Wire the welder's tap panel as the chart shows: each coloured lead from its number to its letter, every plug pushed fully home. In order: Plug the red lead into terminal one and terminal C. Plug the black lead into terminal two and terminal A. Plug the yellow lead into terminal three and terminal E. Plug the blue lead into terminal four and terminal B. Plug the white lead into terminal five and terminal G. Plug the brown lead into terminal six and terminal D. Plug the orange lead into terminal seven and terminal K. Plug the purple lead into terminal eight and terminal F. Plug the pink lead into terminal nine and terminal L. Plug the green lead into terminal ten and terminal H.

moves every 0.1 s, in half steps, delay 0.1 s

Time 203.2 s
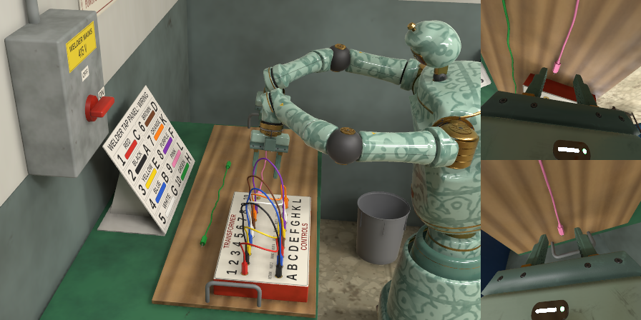C529 R528732737498590543401492514051e586679757 L521732648490595469599509494052e568682608

R503520525528500485500 L487520494467508492500
R504514519521500488500 L491514495474506495500
R503508510513500493500 L496508498484504498500
R504504504506500497500 L500504500492502499500
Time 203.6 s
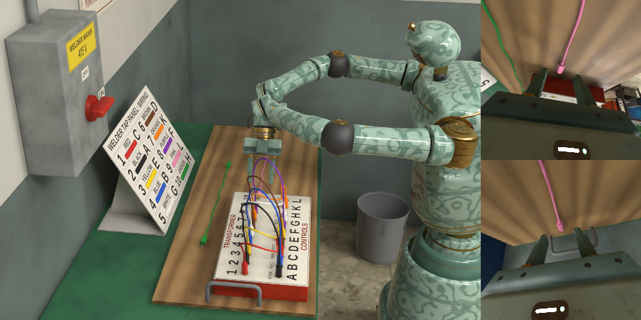C529 R529736741506582557401499513051e584681751 L518736647494587451599501489052e568684617

L500502500496500500500
hold
hold
hold
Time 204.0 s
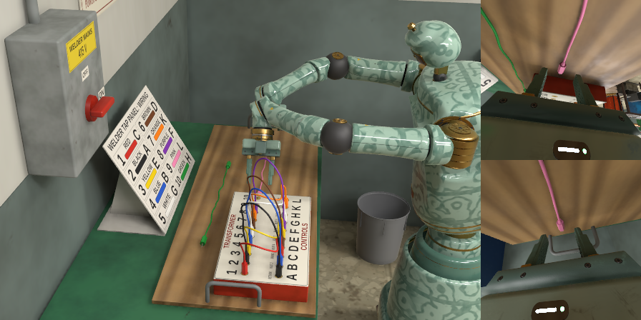C529 R529736742508580559401500513051e584682750 L517737647494585448599500488052e568684620

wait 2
R502498502 L502498502
hold
R502500502
hold
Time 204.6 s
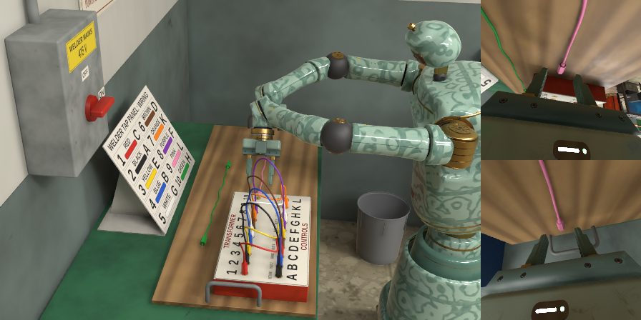C529 R529736742507580559401500513051e584682750 L518736647494585448599500488052e568684620

hold
R501504508510502499470 L501506490492500501470
R502514516518504498500 L500512482484500502500
R502522518519504496500 L498522480482500502500
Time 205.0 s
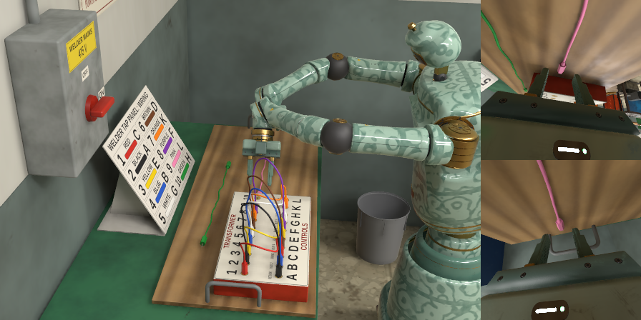C529 R529737744509577563401500514028e584682750 L518737646493583444599500488031e568685620

R502526516514504498500 L498524482484500502500
R503522510510502499500 L501520490490502503500
R504514504 L502512496496500502500
R502506502 L502506498
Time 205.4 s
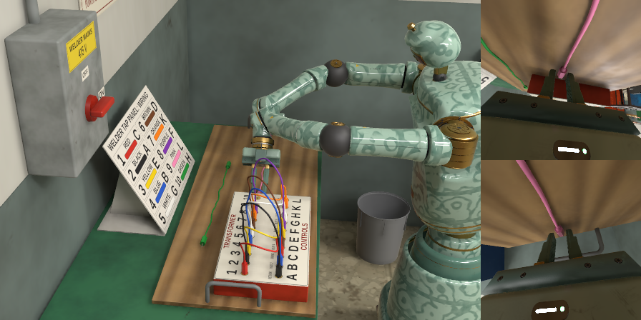C529 R529742747511571570401500516021e583687746 L517742643492577437599500488022e568688622

hold
hold
hold
R502498500500500500478 L500498498500500500478
hold
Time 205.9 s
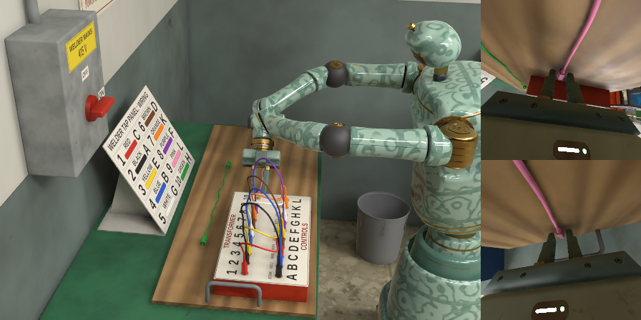C529 R529743747511571570401500516021e583688746 L517743643492577436599500488021e568688623

hold
L502498500
R500494498498500500500 L502496502502500500500
R500488496494500501500 L502490504506500499500
R501478492483502504500 L503478508516500498500
